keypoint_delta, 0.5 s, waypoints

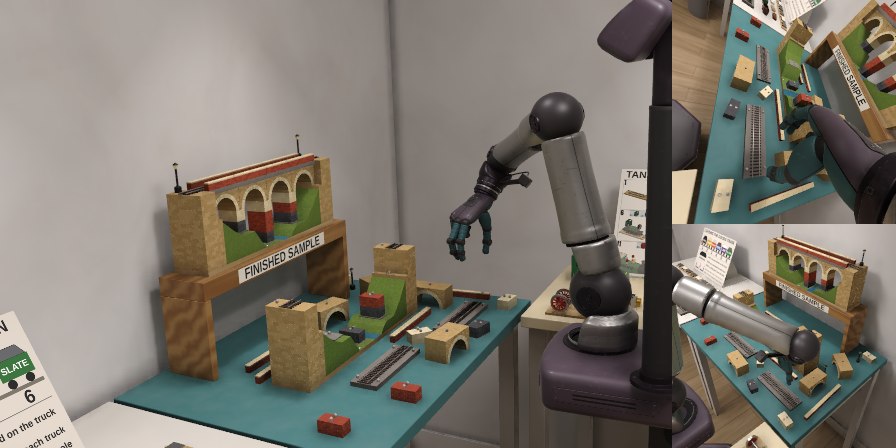R 294 491 1729, 0 100 0, -86 0 -51, 63, tips 15 8 125, 24 85 125, 7 85 125, -10 41 66, -21 39 59. Camera 643, -1 23 97, 100 6 0

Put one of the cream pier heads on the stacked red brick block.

R584599525479501524522501476t500500500i500500500m500499500r500500500l500500500
